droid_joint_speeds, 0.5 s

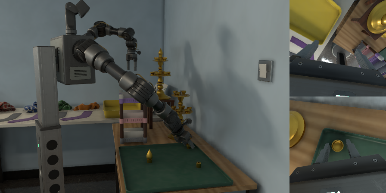R joints 36 56 -73 74 -11 -15 80, 582 -483 26, 64 6 -76, 9 -100 0, 49. L joints 124 22 -125 84 -72 33 148, 587 243 438, 0 0 -100, 0 -100 0, 110. Torso joints 845. Base. Camera -354 -1553 545, 50 85 -16, 86 -51 0

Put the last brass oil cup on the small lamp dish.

[0.00, 0.01, 0.00, 0.01, 0.00, -0.01, 0.00, 1.00, 0.00, 0.00, 0.00, 0.00, 0.00, 0.00, 0.00, 0.00, 0.000, 0.000, 0.000, 0.000]
